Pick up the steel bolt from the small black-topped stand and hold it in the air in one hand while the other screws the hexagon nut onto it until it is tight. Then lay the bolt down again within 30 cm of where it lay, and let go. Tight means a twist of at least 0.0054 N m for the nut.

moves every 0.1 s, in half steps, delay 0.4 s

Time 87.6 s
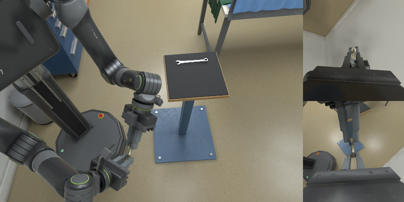C559 R471669296542572556586489450016e388652302 L474660303470570435564464432016e450660385

L497498499465578428500
L497498499465578426500
L496498500465580426500
L496498500464580426500
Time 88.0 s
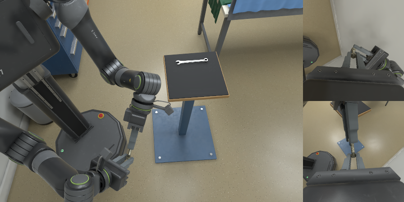C559 R471669296542572556586489450016e388652302 L474660303470570435486429431016e449660385

L497498499464578426500
L498498501464578426500
L498498501466580427500
L496498500466580427500
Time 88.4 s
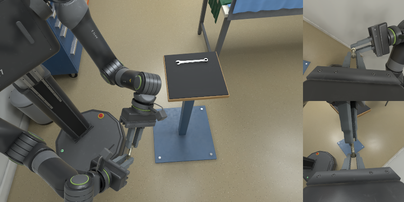C559 R471669296542571556586489450016e388652301 L474660303470570435419446479016e449660385

L496498500465580426500
L496498500464580426500
L496498500465580428500
L496498500466578427500
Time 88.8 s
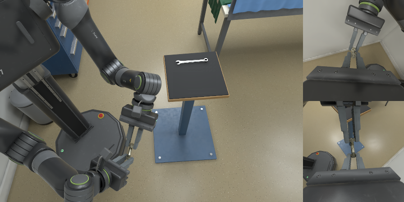C559 R471669296542572556586489450016e388652302 L474660303470570435409500542016e449660385

L496498500465578426500
L496498500465580426500
L496498502468574431510
L498498501480546458509
